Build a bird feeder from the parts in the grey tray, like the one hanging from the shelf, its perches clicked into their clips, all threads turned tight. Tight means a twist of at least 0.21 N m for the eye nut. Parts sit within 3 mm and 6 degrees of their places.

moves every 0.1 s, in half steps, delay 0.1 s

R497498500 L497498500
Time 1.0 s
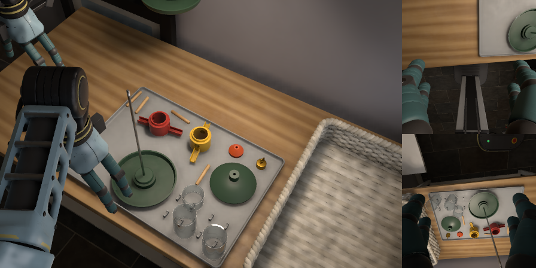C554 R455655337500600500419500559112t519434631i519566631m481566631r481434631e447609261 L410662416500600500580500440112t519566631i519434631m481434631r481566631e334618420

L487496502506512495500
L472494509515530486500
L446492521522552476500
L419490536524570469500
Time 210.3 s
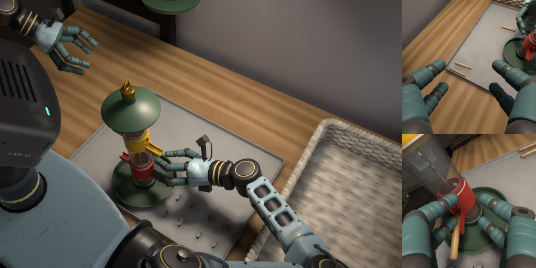C554 R481719384413533536548543577025t518479631i519521631m481521631r481475631e553676295 L428688446578562492490500401060t519538631i519462631m481462631r481538631e337638393

Rr500507499
Rr500508499
Rr500509499
R501498494r500510499
R503480490r500511499
R519466483500506490500e517460477
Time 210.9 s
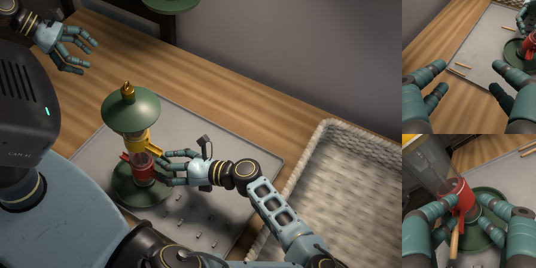C554 R481719384413534536548543576025t518479631i519521631m481521631r481475632e553676295 L428688446578562492490500401060t519538631i519462631m481462631r481538631e337638393

R545458470496516475500r500509498
R567464469484528457500r500500499
R574476479473540438500r500496500
R572490498460552430500r500494501
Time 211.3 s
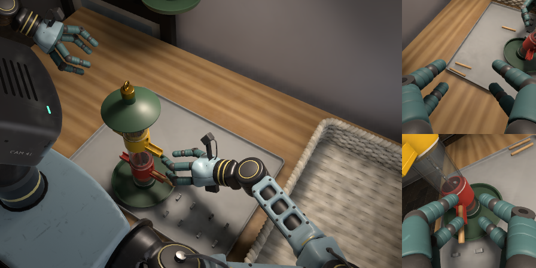C554 R487714380421546541559539571025t518479631i519521631m481521631r481485630e557666289 L428688446578562492490500401060t519538631i519462631m481462631r481538631e337638393

R562506518448562432500
R554520532438574439500
R543534537433586448500
R534544535432594456500
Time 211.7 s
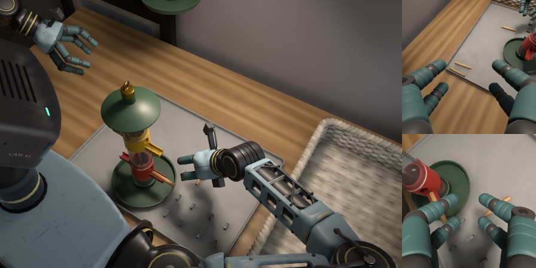C554 R499715381460582542590525537025t518479631i519521631m481521631r481480631e559652295 L428688446578562492490500401060t519538631i519462631m481462631r481538631e337638393

R522548529433598468500e450486656
R511548522439592479500
R504540515448576487500
R499528506462556493500
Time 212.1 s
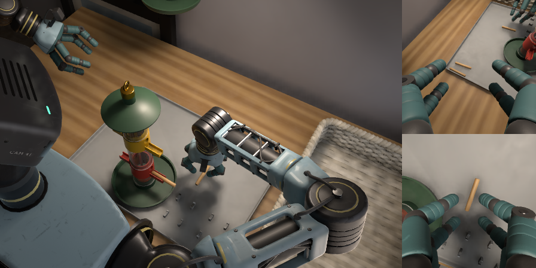C554 R505724387495599517597509476025t518479631i519521631m481521631r481479631e553649319 L428688446578562492490500401060t519538631i519462631m481462631r481538631e337638393

R498514501
R499506498492514499500
hold
hold
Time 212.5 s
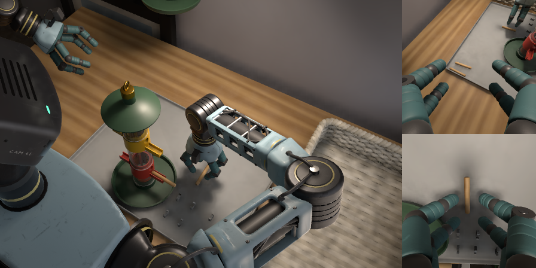C554 R505727387500600500588500452025t518479631i519521631m481521631r481479631e548650327 L428688446578562492490500401060t519538631i519462631m481462631r481538631e337637393

hold
R498522501t500501499i500498499m500498499r500503499
R498544504t500505499i500493498m500492498r500508498
R500554503500498500500t500502499i500497499m500497499r500503499
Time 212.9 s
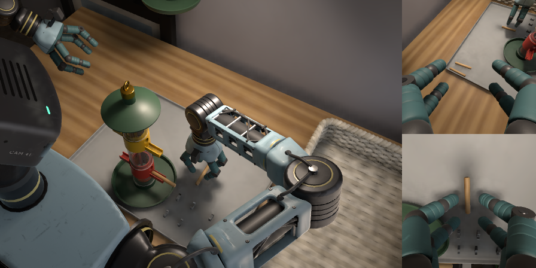C554 R504728388500600500587500451025t518479631i519520631m481521631r481479631e547651328 L428688446578562492490500401060t519538631i519462631m481462631r481538631e337638393

R500546500t500504499i500494498m500494498r500506498
R500528500t500499501i500502501m500503501r500497501
hold
R500504497
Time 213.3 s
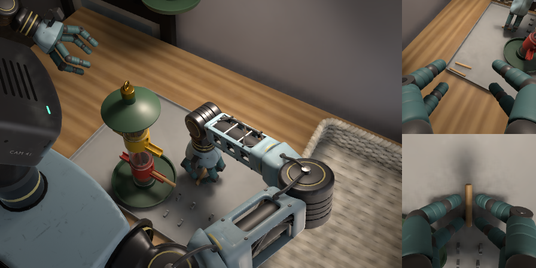C554 R504736388500600499588499452016t518483630i519515629m481516629r481485630e546655330 L428688446578562492490500401060t519538631i519462631m481462631r481538631e337638393

Ri500502501
R500500497
hold
Rt500505500i500496500m500496500r500504500
hold
Ri500495500r500505500
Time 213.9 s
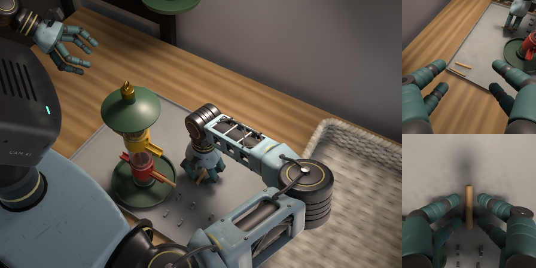C554 R504737389500600500588500452020t518482631i519518631m481519631r481482631e546656330 L428688446578562492490500401060t519538631i519462631m481462631r481538631e337638393

Rt500505500i500495500m500496500r500505500
Rt500505500i500496500m500496500r500504500
Rt500505500i500495500m500496500r500505500
Rt500506499i500495500m500496500r500505500
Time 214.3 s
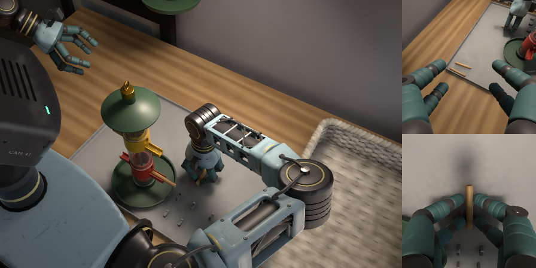C554 R504737389500600500588500452009t518487631i519512631m481514631r481487631e546656330 L428688446578562492490500401060t519538631i519462631m481462631r481538631e337638393

Rt500506499i500498500m500496500r500505500
Rt500501500i500501500m500496500r500499500
Rt500503499i500494498m500496499r500504498
Rt500505497i500489495m500492496r500508496
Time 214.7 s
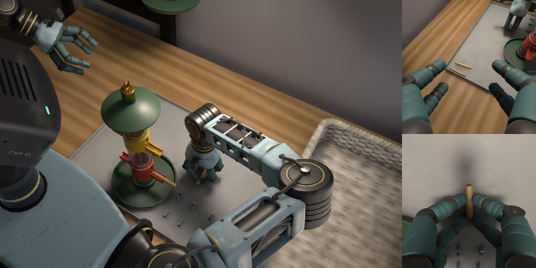C554 R504737389500600500588500452005t518490632i519512632m481511631r481490631e546655330 L428688446578562492490500401060t519538631i519462631m481462631r481538631e337638393

Rt500506497r500509496
Ri500491497r500508497
Ri500492497m500494497
hold
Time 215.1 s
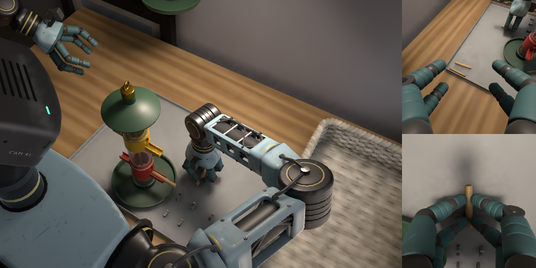C554 R504737389500600500588500452003t518490631i519510631m481510630r481491631e546656330 L428688446578562492490500401060t519538631i519462631m481462631r481538631e337638393

hold
R504502512501484502500
R506502528501466502500
R509502541501450502500e481498525
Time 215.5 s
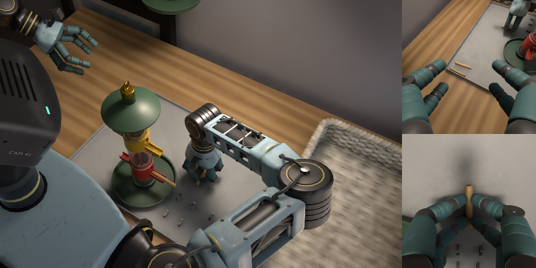C554 R504737389500600500589500454003t518490631i519510631m481510630r481491631e546656330 L428688446578562492490500401060t519538631i519462631m481462631r481538631e337638393

R510502546500444500500
R508502544500448500500
R507502540502454499500
R505502526503470500500
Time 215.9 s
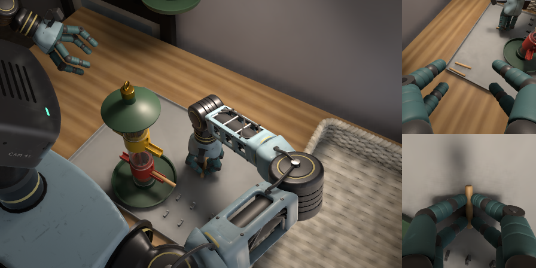C554 R506737396500600499598500482003t518490631i519510631m481510630r481491631e542656334 L428688446578562492490500401060t519538631i519462631m481462631r481538631e337638393

hold
hold
R500502500500498500500
hold
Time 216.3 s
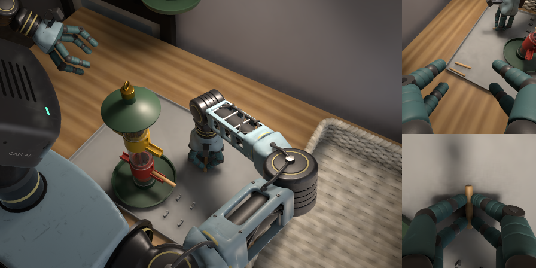C554 R506737399500600500600500495003t518490631i519510631m481510630r481491631e541656336 L428688446578562492490500401060t519538631i519462631m481462631r481538631e337638393

hold
R500476497t500503499i500496498m500497499r500504498
R500450497t500499500i500499500m500499500r500499500
R499436496t500497500i500503500m500503500r500497500
